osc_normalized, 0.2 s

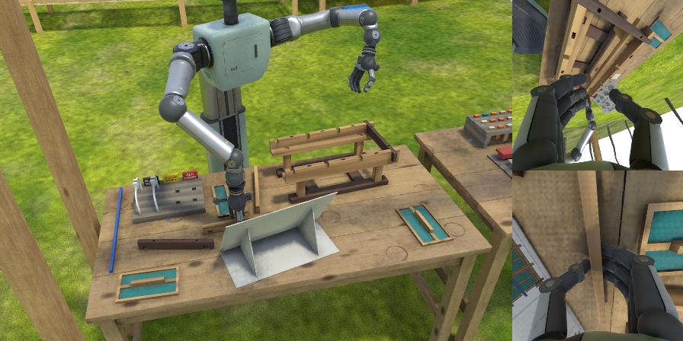R 510 -312 40, -4 0 -100, -93 36 4, 15, tips 0 -19 144, 23 14 146, 0 14 146, -23 14 146. L 449 405 378, 30 -50 -81, 95 9 30, 33, tips 0 27 145, 23 -25 146, 0 -24 146, -23 -25 147. Base. Camera 1688 -946 1251, -69 43 -59, 56 82 -6

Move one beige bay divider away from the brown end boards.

[0.000, 0.004, 0.046, 0.000, 0.000, 0.000, 0.66, 0.000, -0.019, 0.006, 0.000, 0.021, 0.000, 0.000, 0.021, 0.000, 0.000, 0.021, 0.000, 0.000, 0.000, 0.000, 0.000, 0.000, 0.000, 0.47, 0.000, 0.000, 0.000, 0.000, 0.000, 0.000, 0.000, 0.000, 0.000, 0.000, 0.000, 0.000, 0.000, 0.000, 0.000]
